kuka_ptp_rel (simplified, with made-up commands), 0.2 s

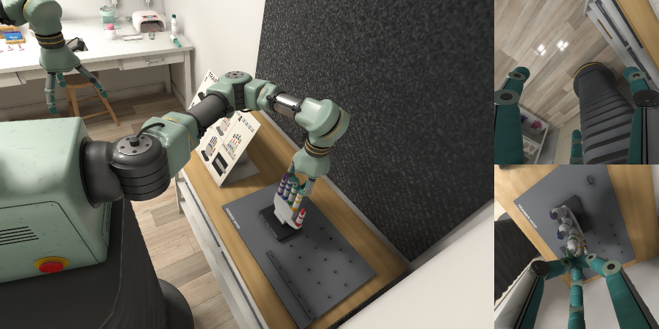R joints 86 38 82 116 45 126 116, 79 -612 245, -1 -1 -100, -69 -72 1, 0, tips 0 -7 145, 7 3 145, -6 3 145. L joints 111 10 -96 87 -104 108 -49, 482 -11 337, 0 0 -100, 0 -100 0, 142, tips 0 82 147, 71 -41 147, -71 -41 147. Torso joints 399. Base. Camera -326 -276 820, 65 -26 -71, -27 -96 11

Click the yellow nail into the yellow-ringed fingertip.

R: PTP_REL {A1 2.34, A2 0.36, A3 -2.49, A4 -0.31, A5 -2.21, A6 0.24, A7 -0.42}
L: PTP_REL {A1 0.00, A2 0.18, A3 0.03, A4 0.17, A5 0.00, A6 -0.03, A7 0.02}
